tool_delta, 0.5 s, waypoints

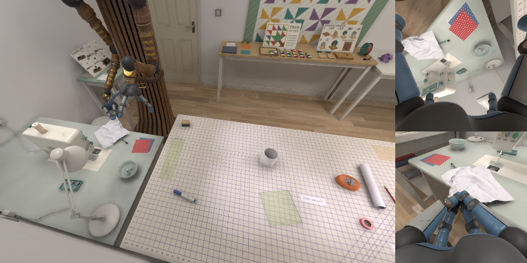R -770 953 993, 40 34 -85, -74 66 -8, 0, tips 0 -9 183, 12 -2 184, -2 8 183, -14 1 182. L -466 683 796, -22 93 -29, 97 19 -15, 195, tips 0 137 159, 138 0 162, 0 -138 162, -138 0 162. Base. Camera 1811, -3 76 65, 100 4 0

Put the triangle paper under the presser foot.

R500500500t500515492i477502489m502479489r519499489 L557404611473515447500t500501500i500500500m500500500r500500500 B500500500
